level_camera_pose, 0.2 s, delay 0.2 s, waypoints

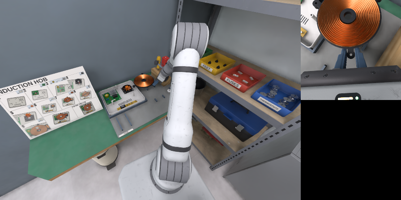R 35 567 676, -49 85 17, 34 0 94, 19. Base. Camera 648, 0 75 66, 100 0 0
R509642419451585517534500594019 B500500500

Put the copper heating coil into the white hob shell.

R495641415447584511522501598009
